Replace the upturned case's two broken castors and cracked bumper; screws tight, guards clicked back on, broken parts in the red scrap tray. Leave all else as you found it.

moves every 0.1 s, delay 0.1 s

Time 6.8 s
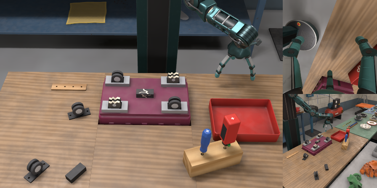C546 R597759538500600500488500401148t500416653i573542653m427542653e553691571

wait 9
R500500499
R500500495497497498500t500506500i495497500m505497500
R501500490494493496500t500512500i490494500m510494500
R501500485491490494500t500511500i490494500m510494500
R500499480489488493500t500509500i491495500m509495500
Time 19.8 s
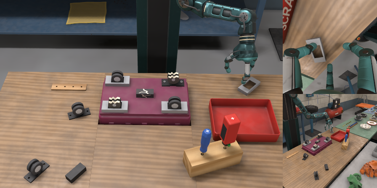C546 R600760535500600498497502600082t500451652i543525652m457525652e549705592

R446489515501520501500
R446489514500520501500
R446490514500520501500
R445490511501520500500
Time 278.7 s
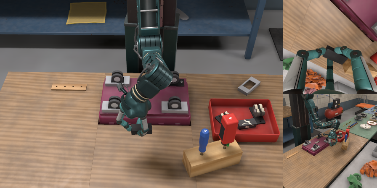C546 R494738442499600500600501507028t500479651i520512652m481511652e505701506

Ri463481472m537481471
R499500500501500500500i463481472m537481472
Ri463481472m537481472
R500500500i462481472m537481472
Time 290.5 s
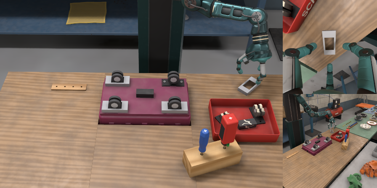C546 R614755528500600500477500597081t500451653i542524652m458524652e552694576

hold
hold
hold
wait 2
R501508501t500505500i496498500m504498500
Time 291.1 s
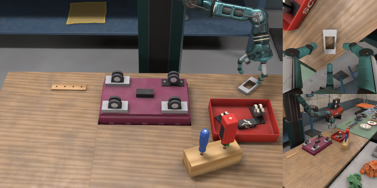C546 R615756528500600500476500597081t500451653i542524652m458524652e552694576

R503516503
R504524504t500505500i496498500m504498500
R504528504500500499500t500505500i496498500m504498500
R502525502t500505500i496498500m504498500
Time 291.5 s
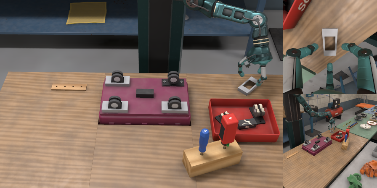C546 R616762529500600500476500597073t500455653i539522652m461523652e554693576

R501517500t500506500i496498500m504498500
R500509500t500506500i496498500m504498500
Rt500506500i496498500m504498500
Rt500506500i496497500m504498500
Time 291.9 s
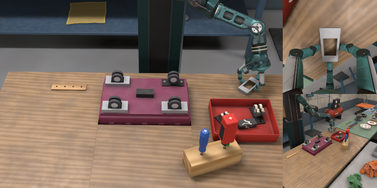C546 R617770530500600500476500597062t500462653i535520652m465520652e556692575

Rt500506500i496497500m504498500
Rt500501500i499500500m501500500
Rt500512496i485491495m515491495
Rt500524489i470483485m529483486
Rt500533483i460477476m539478477
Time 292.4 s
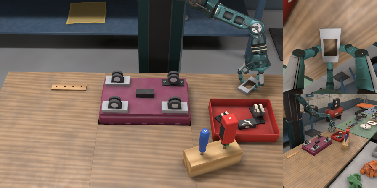C546 R617770530501600500476500597053t500468653i531518652m469518652e556692576

Rt500532484m537479478
Rm536479479
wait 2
R497489499
R491479499500501500500
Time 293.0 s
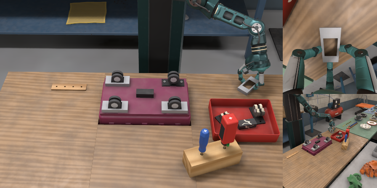C546 R617769530501600500476500597050t500469652i531518652m471517651e556692576

R477477497500506500500
R463479496500511500500
R455480495500514501500
R453480494500514501500
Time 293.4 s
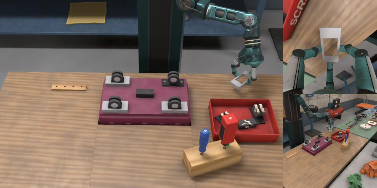C546 R605760529501600500487501599050t500469652i531518652m471517651e547697578

R452480494500514501500
R452480494500514501500
R452480493500514501500
R452480493500514501500
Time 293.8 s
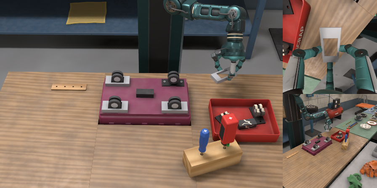C546 R585751526501600499507501600050t500469652i531518652m471517651e534703582

R452480494500514501500
R452480494500514501500
R453482494500515501500
R454486494500515501500
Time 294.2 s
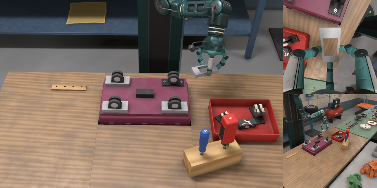C546 R565743523500600499528501596050t500469652i531518652m471517651e526705585

R453491493500514501500
R452495493500512501500
R456497494500511501500
R463500496500509501500
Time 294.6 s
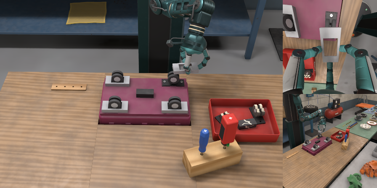C546 R545739521500600499546501589050t500469652i531518652m471517651e520706587

R476504497500506501500
R488508498500503501500
R496506499i462477477m536481480
hold
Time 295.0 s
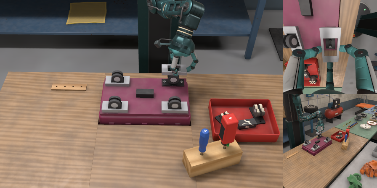C546 R536741520499600500553501585050t500469652i531518652m471517651e517707589

Ri462477477m536481480
Ri462477477m536481480
Ri462477477m536481480
Ri462477477m536481480
Ri462476477m536481480
Ri462476477m536481480
Ri462476477m536481480
Ri462476477m536481480
R500501500i462476477m536481480
R500507500i462476477m536481480
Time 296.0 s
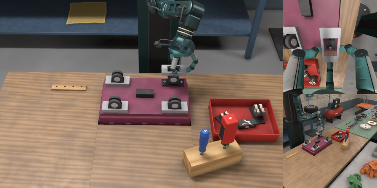C546 R536741520499600499553501585050t500469652i531518652m471517651e516707589

R501513500i462476477m536481480
R501519500i462476477m536481480
R500522500i462476477m536481480
R500521500501500500500i462476477m536481480
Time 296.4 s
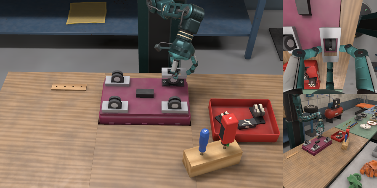C546 R536746519499600500553501585050t500469652i531518652m471517651e516707591

R500518500i462476477m536481480
R501514498503500501500i462476477m536481480
R502510497505500502500i462476477m536481480
R502506497504500502500i462476477m536481480
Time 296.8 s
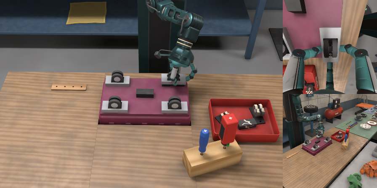C546 R536754519498600502553499585050t500469652i531518652m471517651e516707591

R500505500i463476477m536481480
R499503502i463476477m536481480
R497502503i462476477m536481480
R497503503497500499500i463476477m536482480
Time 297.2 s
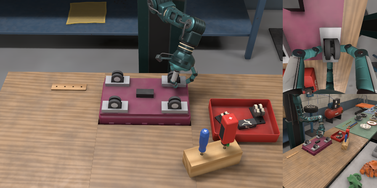C546 R536756519496600506553497585050t500469652i531518652m471517651e517707589

R499504502495500498500i462476476m536482479
R500507502495500498500i462476476m536482479
R501511501497500498500i462476476m536482480
R501515501i462475477m535482481
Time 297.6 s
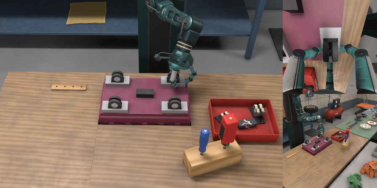C546 R536757520498600500553501585050t500469652i531518651m471517651e515707592

R501518500i462478478m535480479
R500518500501500500500
R499515500i462478479m533481482
R498510501
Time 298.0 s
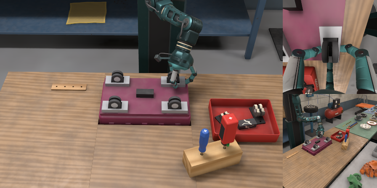C546 R536758519499600497553502585048t500470651i531518650m474515649e515707593

R498504501
R499501500
R499499500
R499498500
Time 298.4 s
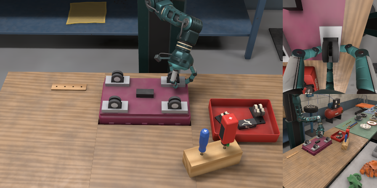C546 R536758519500600499553501585048t500469651i531518651m474515649e514707593

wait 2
Rt500516494i479488492m518490493
Rt500499500i499500500m501500500
Ri501500500m499500500
Rt500499500i501500500
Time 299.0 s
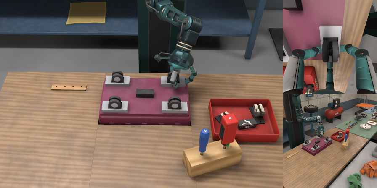C546 R536757520500600499553501585050t500468652i532518652m473516650e514707593

Rt500499500i501500500m499500500
R499498500t500498500i501501500m499501500
R499488501t500492500i505503500m494503501
R499475501t500492500i506503500m492505501
R499462504i503502500m493504501
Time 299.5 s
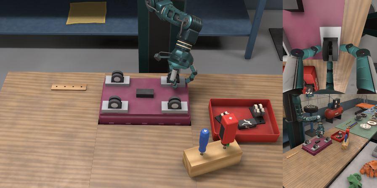C546 R536755520499600499553502585058t500464652i535520652m469518651e514707593

R497454509i500500501m497502501
R495451516
R494454520
R495464518
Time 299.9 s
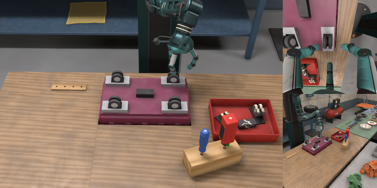C546 R535737523500600498553502585069t500458652i538522653m463521652e515707592

R496475513
R498487507
hold
hold
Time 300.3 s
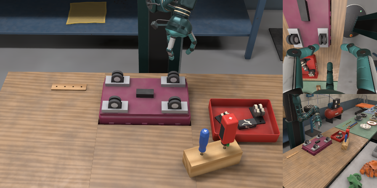C546 R533725529500600498553502585068t500458652i537521653m463521652e516707591

hold
hold
hold
hold
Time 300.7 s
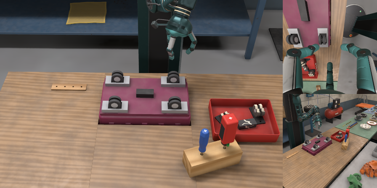C546 R533725529499600499553501585068t500458652i537521653m463521652e516707591

hold
hold
hold
hold
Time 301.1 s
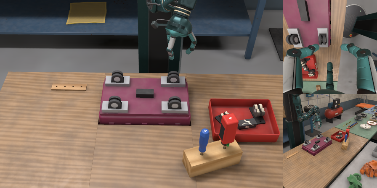C546 R533725529499600499553501585068t500458652i537521653m463521652e516707591

hold
hold
hold
hold
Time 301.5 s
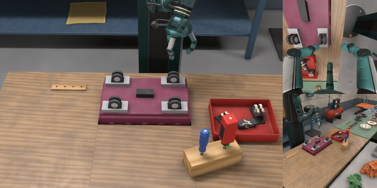C546 R533726529499600499553501585068t500458652i537521653m463521652e516707591

done
